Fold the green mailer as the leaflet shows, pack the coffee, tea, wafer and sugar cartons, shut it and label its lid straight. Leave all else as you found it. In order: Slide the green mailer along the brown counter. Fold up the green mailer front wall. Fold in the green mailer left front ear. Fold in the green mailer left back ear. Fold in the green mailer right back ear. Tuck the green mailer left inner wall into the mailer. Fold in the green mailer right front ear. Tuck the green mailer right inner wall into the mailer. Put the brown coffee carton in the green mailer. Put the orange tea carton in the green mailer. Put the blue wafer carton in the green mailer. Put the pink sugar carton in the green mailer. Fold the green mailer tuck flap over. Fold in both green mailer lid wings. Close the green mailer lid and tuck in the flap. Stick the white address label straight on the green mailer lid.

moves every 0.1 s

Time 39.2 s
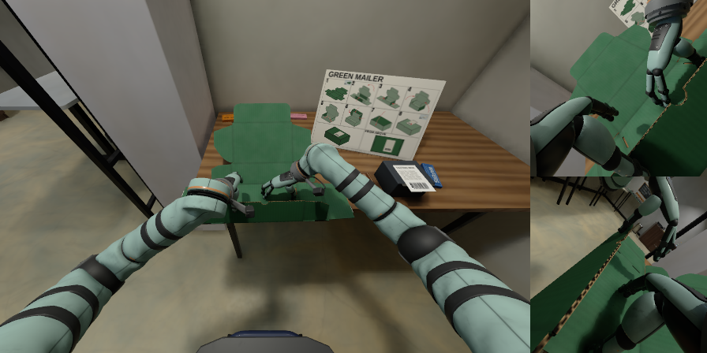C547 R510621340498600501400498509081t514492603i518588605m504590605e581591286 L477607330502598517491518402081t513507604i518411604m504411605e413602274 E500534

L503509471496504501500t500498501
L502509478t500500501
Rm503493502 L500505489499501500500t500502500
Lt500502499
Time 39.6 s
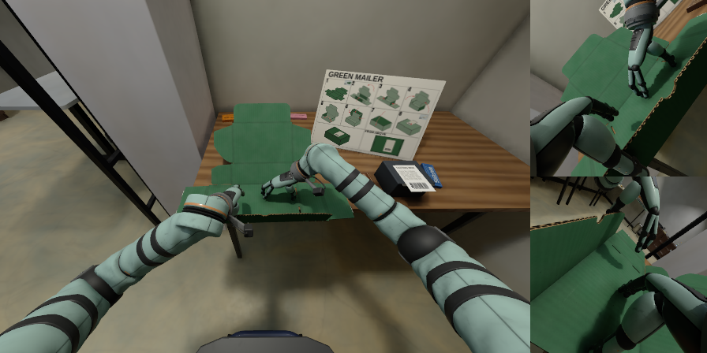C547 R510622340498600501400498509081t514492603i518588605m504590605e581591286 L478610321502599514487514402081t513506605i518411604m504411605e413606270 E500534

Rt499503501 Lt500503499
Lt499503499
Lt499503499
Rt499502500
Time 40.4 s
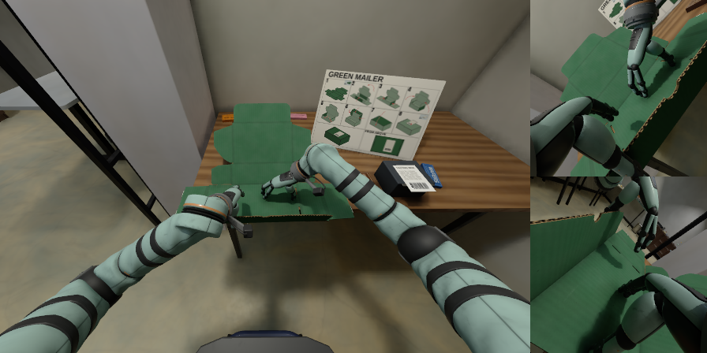C547 R510622340498600501400498509081t513493603i518588605m504590605e580591286 L478611321503599513487514402081t513512603i518411604m504411605e412606270 E500534

L465508498496501491500
Rm503492502 L455510498495501488500t500498501
L455509499495500488500
L467504506497499490500
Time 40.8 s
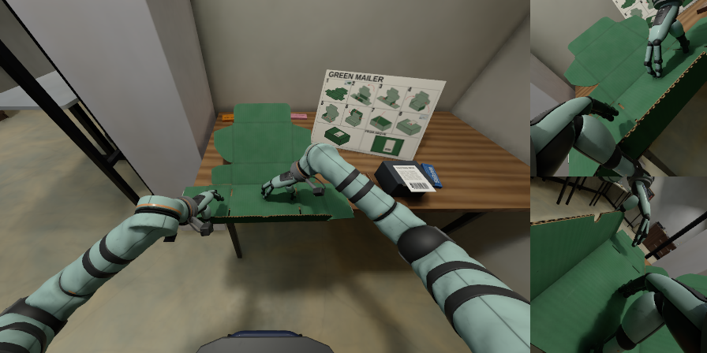C547 R510621340498600501400498509081t513494603i518588605m504589605e581591286 L460615321519598507488509401081t513510603i518411604m504411605e394603257 E500534

L482499516498497493500t499499500
L492496522499496495500t499500500
L497494524499496496500
L502495523499497497500
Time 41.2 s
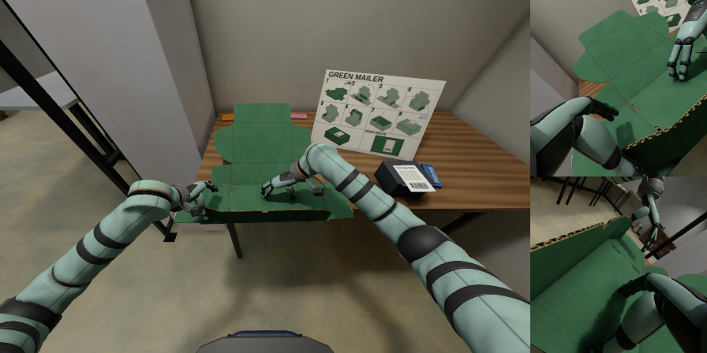C547 R510621340498600501400498509081t513494603i518588605m504590605e581591286 L457613330527596506494507400081t513511603i518411604m504411605e392601257 E500534

L507495522500498498500
Rt500501501 L512495519
L516495516
L519494511
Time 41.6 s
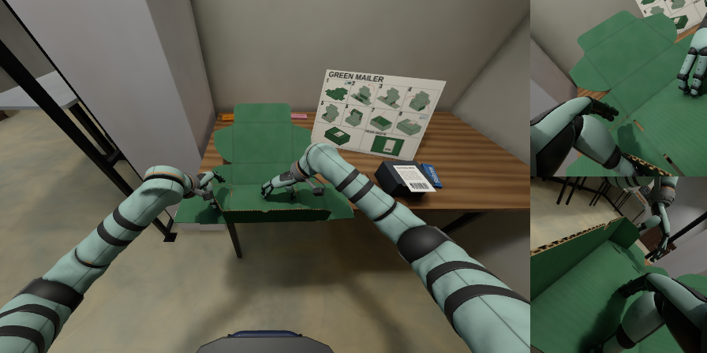C547 R510621340498600501400498509081t513494603i518588605m504589605e581591286 L462612338528596506495507400081t512511603i518411604m504411605e398600265 E500534

L522492505
Rt500501500m503494502 L523492499t501498501
L523493494
L523496489t502498501
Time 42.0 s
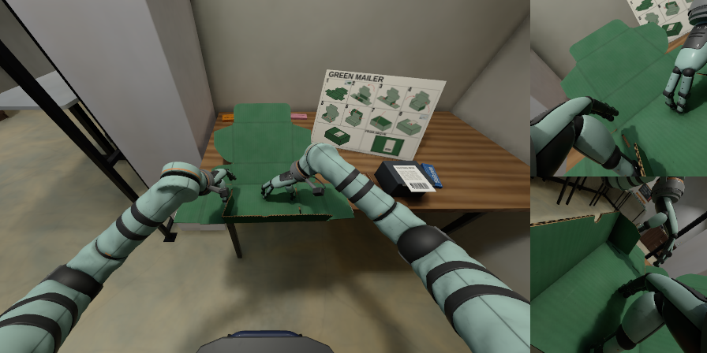C547 R510621340498600501400498509081t513494603i518588605m504589605e581591286 L472609337528596506495508400081t511510603i518411604m504411605e404600270 E500534

L521499486
L519502484t503499501
L517505483
L514507482t503500500
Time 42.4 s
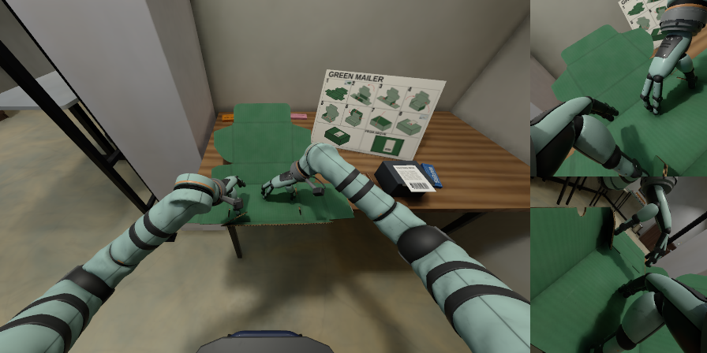C547 R510621340498600501400498509081t513494603i518588605m504589605e581591286 L480611330528596506495508400081t513508604i518411604m504411605e409604270 E500534

Rm502494501 L511509481
L502501494t502502499
L489490512
Rt501501500 L478487519t500503499
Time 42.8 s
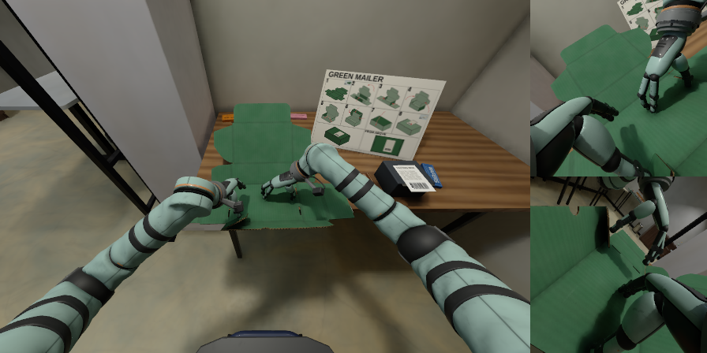C547 R510621340498600501400498508081t513494603i518588605m503589605e580591286 L478610331528596506495508400081t515509603i518411604m504411605e409604269 E500534

L472490516
L467494513500501500500t499501500
L464498512t499500500
Rm503494502 L460501514499504498500
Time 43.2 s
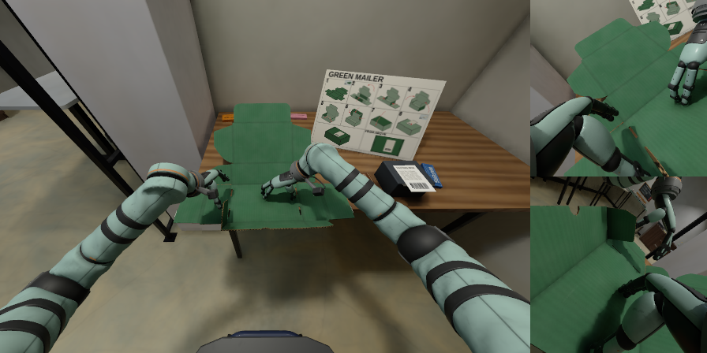C547 R510621340498600501400498508081t513494603i518588605m503590605e581591286 L464609337529596505493507400081t514511603i518411604m504411605e399600267 E500534

L458504518497507496500
L457505521497508496500t499500500
L457505522497508496500
Rm503495502 L466506527498507497500
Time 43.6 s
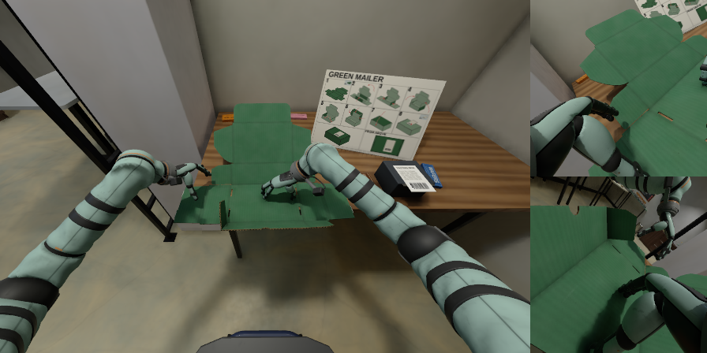C547 R510621340498600501400498508081t513494603i518588605m504590605e581591286 L445611346535594496481503402081t513511603i518411604m504411605e391594263 E500534

Rt501501500 L480507534499504498500
L496507535499502499500
L510507530
Rm502495502 L521506518e524505517
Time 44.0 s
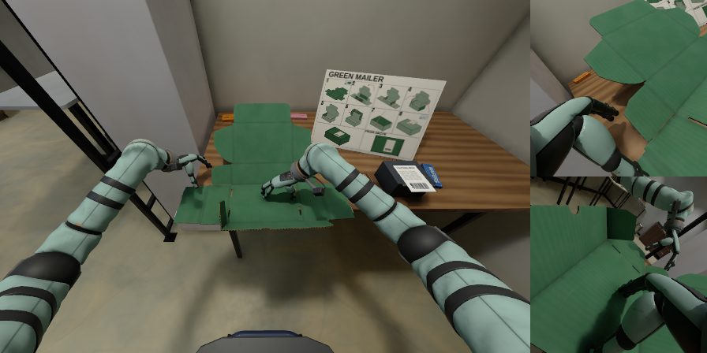C547 R510621340498600501400498508081t513494603i518588605m504590605e581591286 L444615360537593493478502402081t513511603i518411604m504411605e396592272 E500534

L528504503
L522502489503500500500
L511500479504501500500
L503501474504502500500
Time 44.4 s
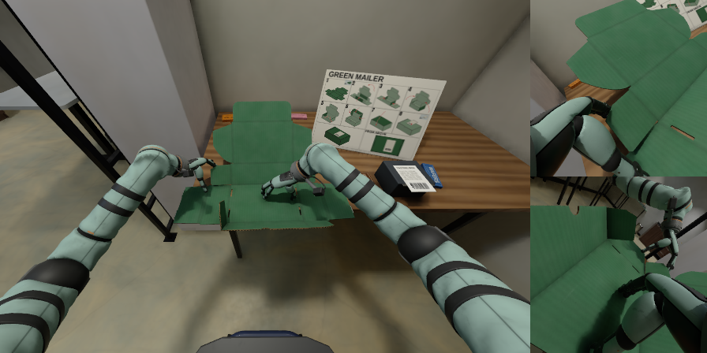C547 R510621340498600501400498508081t513494603i518588605m504590605e581591286 L451616355536593497478506403081t513511603i517408603m504411605e399596270 E500534

L502502473504502499500
L502501473504503499500i501503501
L502501473504505500500i501503501
L503499474504508500500i501503501
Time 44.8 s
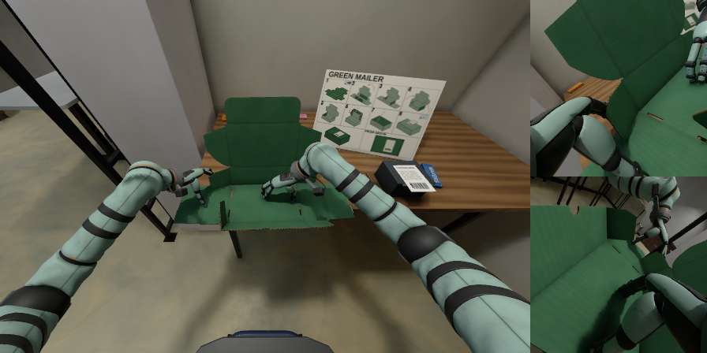C547 R510621340498600501400498508081t513494603i518588605m504590605e581591286 L452616343537593502472513405081t513511603i518411604m504411605e394600261 E500534

L506495476504511500500
Rt501500501 L511492482503510500500
L518490490502507500500
L522490498501505500500
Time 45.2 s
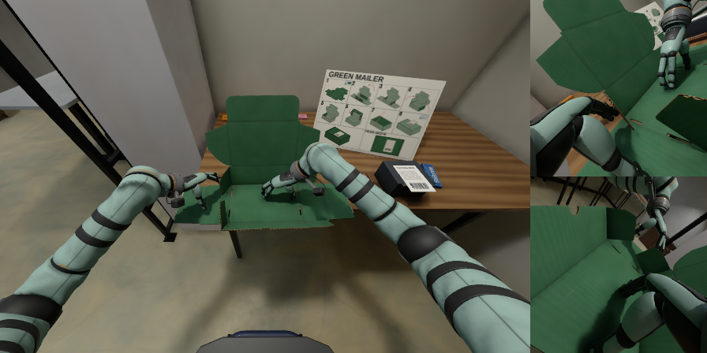C547 R510621340498600501400498508081t513494604i518588605m504589605e581591286 L458613337537593502461517410081t513511603i518412604m504411605e392600258 E500534

L524492503501504500500
L524495507501503500500i501500500e517504515
Rt501500499 L523499510501502499500
Rm501496501 L521504512i501499499
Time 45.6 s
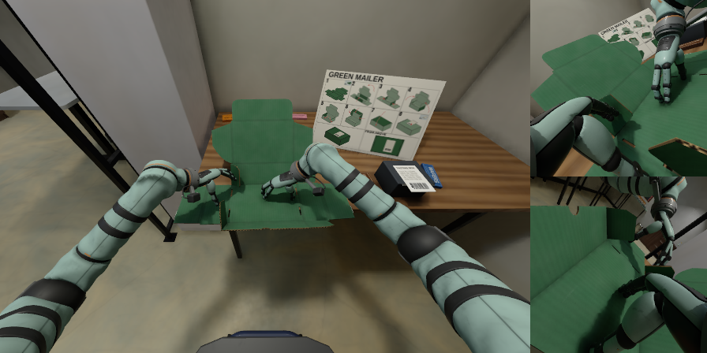C547 R510621340498600501400498508081t513494603i518588605m504589605e581591286 L468612341538593501457518411081t513511603i518412605m504411605e398601264 E500534

L520506514
L517509515500499500500i500498499
Rt502500500 L514512515499498500500
L502504504i499499500m500499500
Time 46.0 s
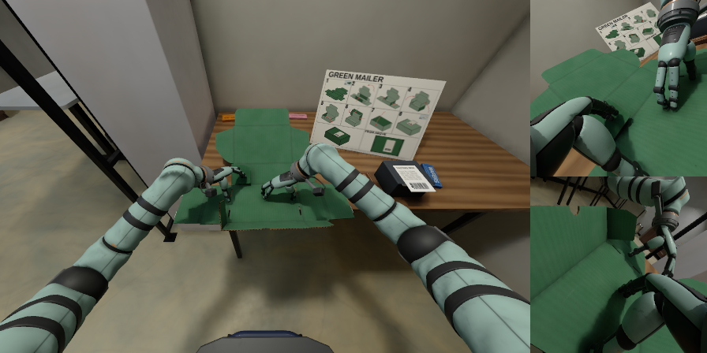C547 R510622340498600501400498508081t513494603i518588605m503590605e581591286 L474617347538593501459517411081t513511603i518411604m503411605e406602269 E500534

L487491490501500500500
L476485483501501500500
Rm501496502 L473487484
L470493489
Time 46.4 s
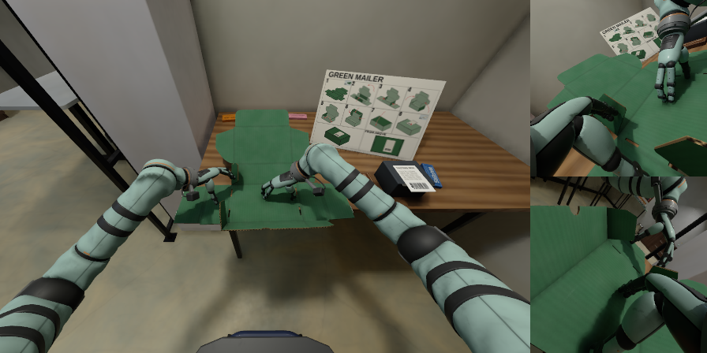C547 R510622340498600501400498508081t514494603i518588605m503590605e581591286 L464612341538593502458519411081t513511603i517411604m503410605e398600264 E500534

L467499495499498500500e483496486
Rt501500500m502496502 L475501499e490499490
hold
hold
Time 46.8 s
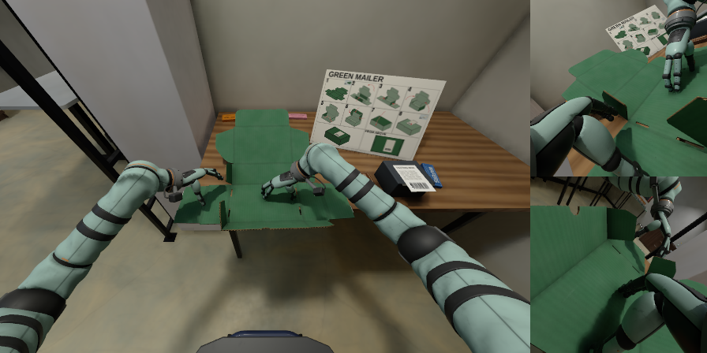C547 R510621340498600501400498508081t514494603i518588605m503590605e581591286 L456612340538593502460518410081t513511603i517411604m503410605e393599260 E500534

L501499499
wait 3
L500499500
hold
R501506498t499506504i500498501m501496501 L500498499500501501500
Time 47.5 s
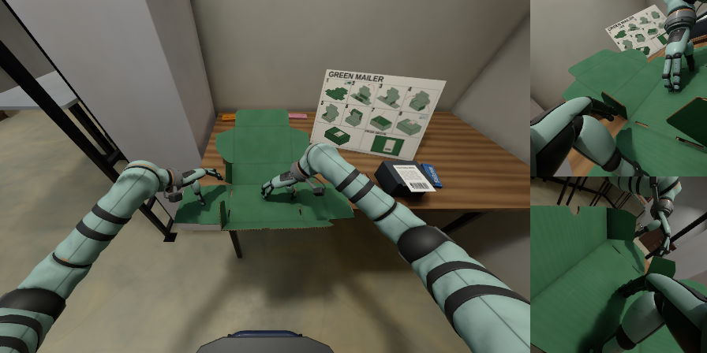C547 R510621340498600501400498508081t514494603i518588605m504590605e581591286 L456612340538593502460518410081t513511603i517411604m503410605e392599260 E500534

R504501498499502498500t499514503i500492501m500492500 L499495495502506504500
R507495497499504498500t499517502i500488501m500488500 L497490490503512507500
R509489497499504499500t500511500i500489500 L497487487504515509500
R509484497500504499500t500507499i500491499m500489500 L498486485505516509500
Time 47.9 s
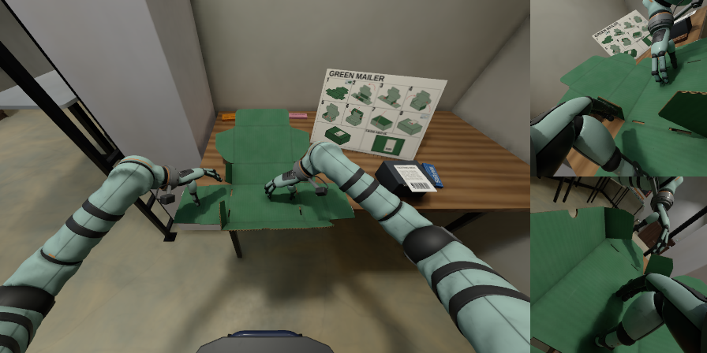C547 R512619339499600500401499513058t513508605i518576606m504579605e584590285 L454609336529596500445517418081t513511603i517411604m503410605e389595260 E500534

R510484498500506500500t500501499i500491499m500488500 L498487486504515509500
R511486499499508501500t500503500i500496500m500494500e507498497 L500489488503514508500
R513489502499509502500t500502500i500496500m500495500 L504491492503513507500
R515492505499511504500t501514498i500492499m500497499 L508493495502511506500
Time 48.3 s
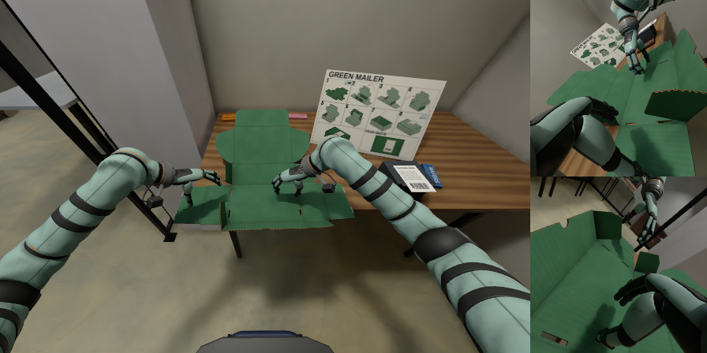C547 R517614339498600500403498524047t513510605i518569605m504570605e588589284 L454605332517599501427513433081t513511603i517411604m503410605e386589262 E500534

R517496507498513505500t500500499i500499500m500498500 L512495498501508504500
R519498508498515506500t500498500i500501500m500499500 L516497500500506503500
R521499509498517506500 L518497502500505502500
R521499509498517507500 L518497502501505502500e515503515
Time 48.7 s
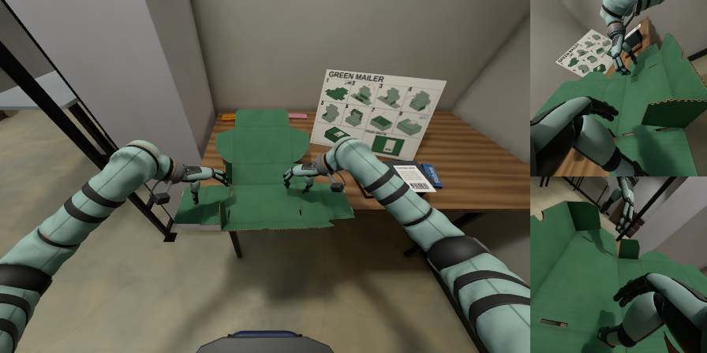C547 R525613343489599498411491545044t513512604i518567605m504568605e594590280 L460604332512599501420510441081t513511603i517411604m503410605e390588268 E500534

R521499509498517507500t500499500 L518498502501505502500
R521499509498517507500 L519498503500505502500
R521499510498518507500 L519497503500505502500
R521499510499518506500 L518497503501505502500
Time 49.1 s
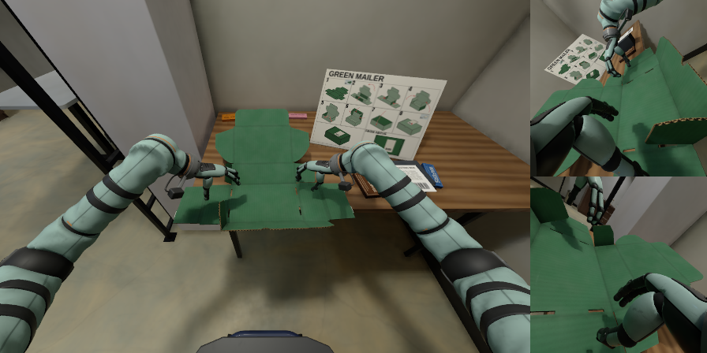C547 R534612348478597499428484568045t513511604i518568605m504568605e599592274 L468603333508600500415507448081t513511603i517411604m503410605e395587274 E500534

R521499509499517506500 L518498502501505502500
R521499509498517507500 L518498502500505502500
R521499509498517507500 L518498502500505502500
R520500509498517507500e501507491 L518498503501505502500
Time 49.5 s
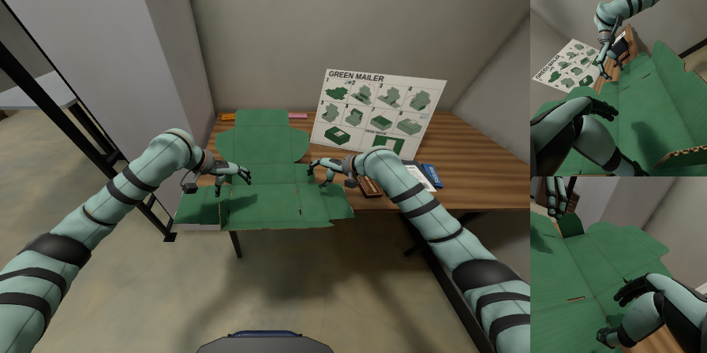C547 R543612353468595503450481584045t513511604i518568605m504568605e602594270 L476603335505600500411504454081t513511603i517411604m503410605e402586280 E500534

R520500510498518507500e499507493 L519499503501505502500
R519500512498518506500e499505496 L520502503500505502500
R514501517499514505500 L517510502500504502500
R508502522499509503500 L513518501
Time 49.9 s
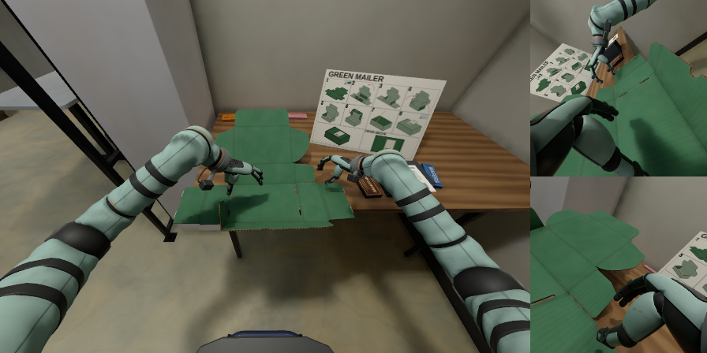C547 R550613359460591509474480594045t513511604i518568605m504568605e602596268 L484605337502600500408501461081t513511603i517411604m503410605e409586285 E500534

R500504526500505501500 L510526501501501500500
R492505528 L508532501
R485504520 L505529500e511519492
R480502508 L503522499
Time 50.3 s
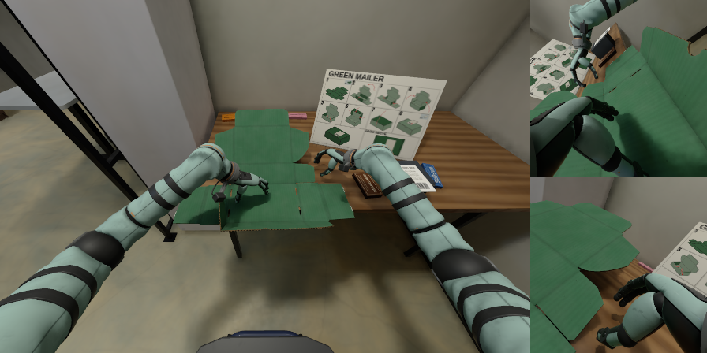C547 R548616370459591510479480596045t513511604i518568605m504568605e595595275 L488618337501600500407501462081t513511603i517411604m503410605e414593282 E500534

R478501498 L501514498
R480500493 L500508498
R488500485502499500500 L499507499
R496500479503498501500 L499507500
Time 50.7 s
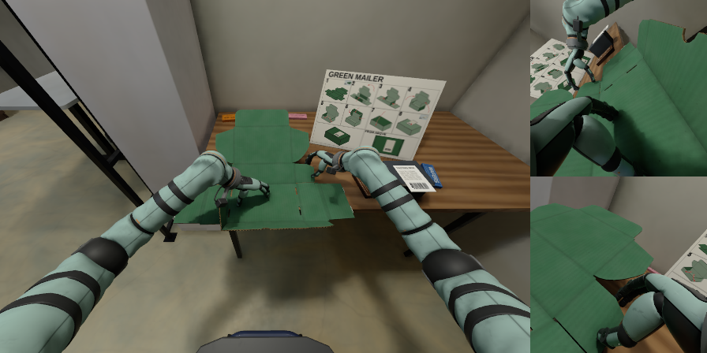C547 R541617368460591511478478595045t513511604i518568605m504568605e593597275 L488622338503600502408503462081t512511603i517411604m503410604e415596281 E500534

R500501475503498501500 L500507500
R501501474503498501500i500498500
R500501473504497501500i500497500 L499507499
R500500473504496501500i500497500 Lt501498501m500500502
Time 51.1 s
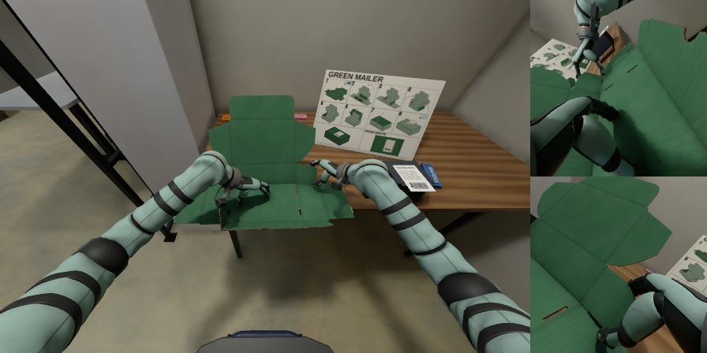C547 R541617357458589515476472593046t513511604i517569605m504568605e598602266 L488622338503600502408503462081t512512603i517411604m503410604e414596281 E500534

R499498473504493501500i500497500
R496496474504489501500i501497500 Lm501500502
R490492480504490500500i501497500e505501492 Lt501498501
R483489488503493500500
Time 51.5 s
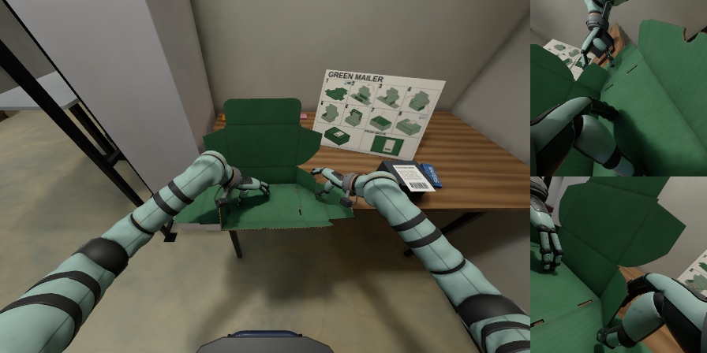C547 R539615347455588516465466587045t513511604i518568605m504568605e603603258 L488622338503600502408504462081t512511603i517411604m503411605e414596281 E500534

R478489494502494501500
R476491499501495501500i500498501 Lt501498501
R475494504501497500500 L499508499
R476497509501498500500i500500501
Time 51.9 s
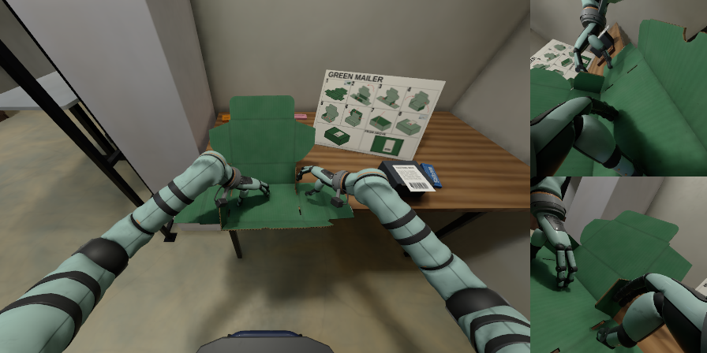C547 R529612346454587515460464584043t513511604i518565606m504568605e599604263 L488622338503600502408504462081t513511603i517411604m503410605e414596281 E500534

R477502512500498500500i500501500 Lt501497501
R480505512
R498500504501499500500i500502499
R519493495501498500500
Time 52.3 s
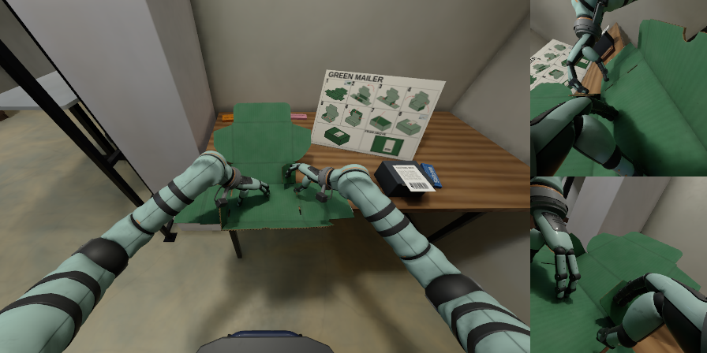C547 R522613350454587514458464583044t513511604i518566606m504568605e594604267 L489622338503600502408504462081t513511603i517411604m504410605e415596281 E500534

R530496496503493500500i500502500e520492491
R533503503505487500500i500502500e516491495 Lm500500502
R533507508506485500500
R531506509506485500500
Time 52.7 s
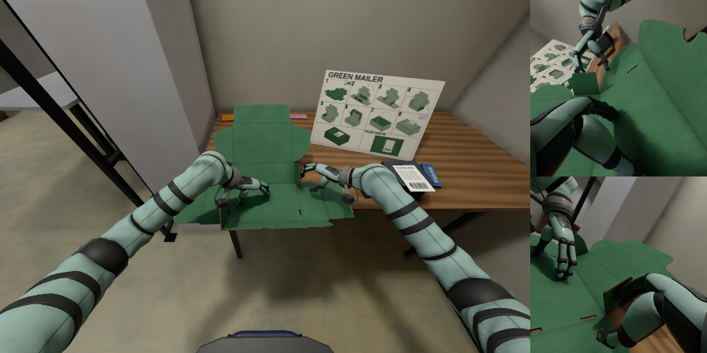C547 R536614350451587513445459572045t513511604i518568605m504568605e601600265 L488622338503600502408504462081t513511603i517411604m503410606e414596281 E500534

R520503506504490501500
R508500502
Lm500500501
hold
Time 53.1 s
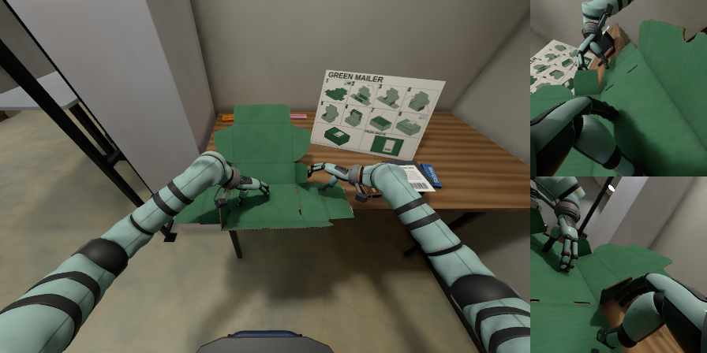C547 R541615351450586511439455566045t513511604i518568605m504568605e602599265 L488622338504600502408504462081t513511603i517411604m504410606e414596281 E500534

hold
Ri500499500
R499500501
Lm500501500
hold
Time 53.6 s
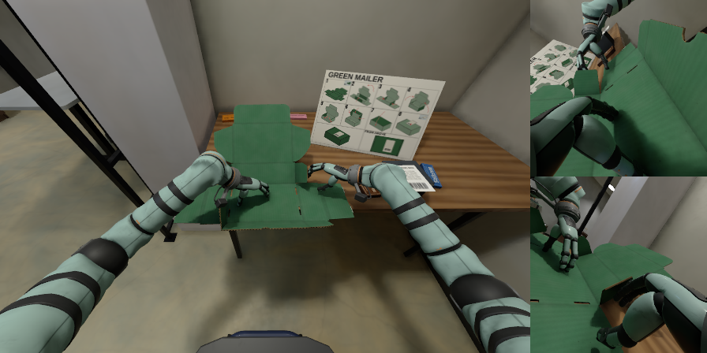C547 R541615352450586511439456566044t513511604i518567605m504568605e601600265 L488622338503600502408504462081t513511603i517411604m503410605e414596281 E500534

hold
Lt502497500
Lm500500501
R501498497500498497500t500505500i500495500m500495500
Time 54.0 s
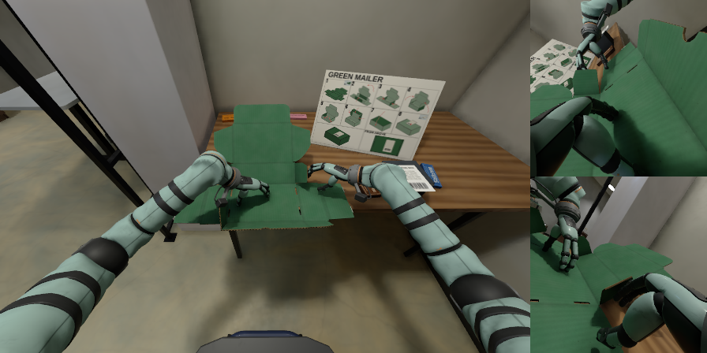C547 R541615351450586511439456566044t513511604i518567605m504568605e601599265 L488622338503600502408503462081t513512602i517411604m503410605e414596281 E500534

R503495490501493492500 Lt502495501
R504492484501489489500t500503500i500498500m500499500 Lt502494501
R505492483500488488500t501515498i500491499m500495499 Lt502494502
R505492483500488487500t500502500i500498500m500499500 Lt502493502m500501502
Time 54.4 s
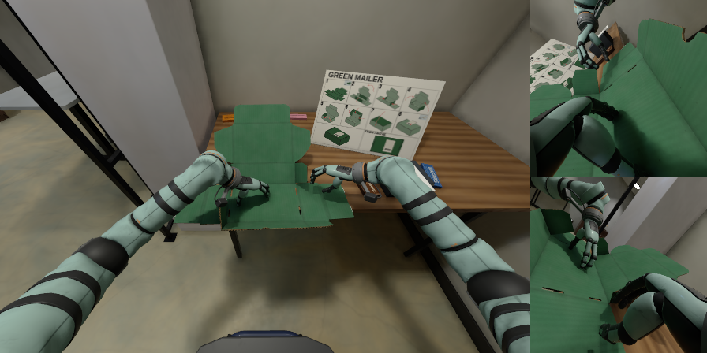C547 R543612345464593506423467554029t513520604i518560605m504563605e606594266 L488622338502600502408503462081t513511602i517411604m503409605e415596282 E500534

R504492484500488487500t501514497i500490498m500494499 Lt502492502
R500493487500487488500t499494501i500504501m500501501 Lt502491502m500502502
R493495491499487489500
R487497495498487489500i500506501m500502500 Lt502493502
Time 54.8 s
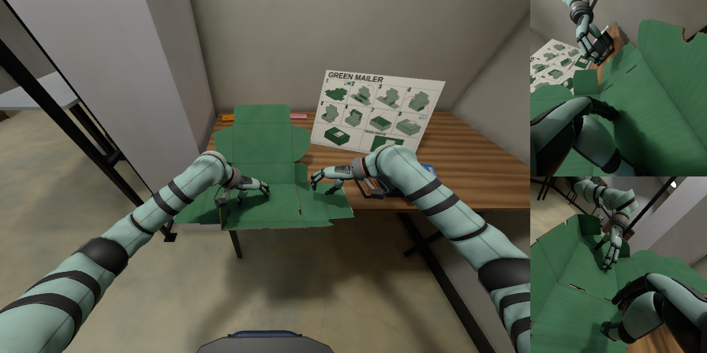C547 R543610339481598501409482538031t512518604i518562606m504562606e608587270 L488622338503600502408503462081t513510603i517411604m503409605e414596282 E500534

R483498499497487489500m500501500 Lt502494501
R482498501496487489500 Lt502495501
R482498502497487490500
R484500505498489492500 Lt501496500
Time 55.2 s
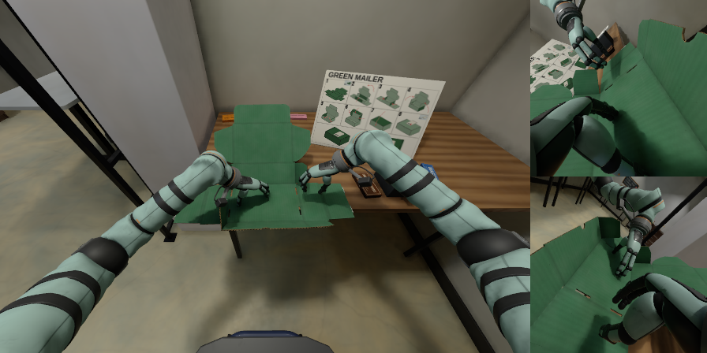C547 R536610340497600494402498520035t512516605i518563605m504563605e602581281 L488622338503600502408503462081t513510603i517411604m504409605e415596281 E500534

R489501512498493495500 Lm500503501
R493502518498497498500
R495503521499498500500
R496503521499499500500 Lm500504502
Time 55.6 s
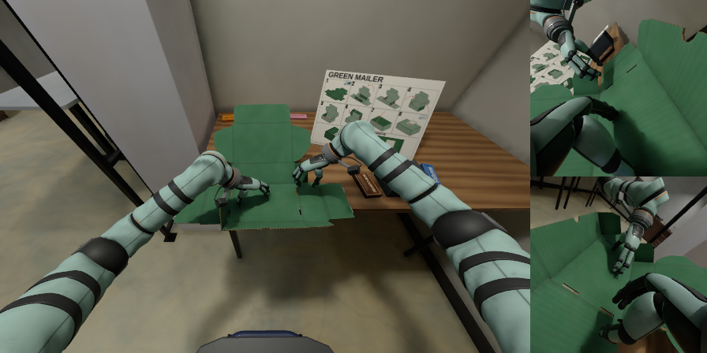C547 R532611347500600491401502514035t512516605i518563605m504563605e593579288 L488622338502600502408503462081t513510602i517411604m504409605e415596281 E500534

R496504522499499500500
R497503518499499500500
R498501509
Lm500504502
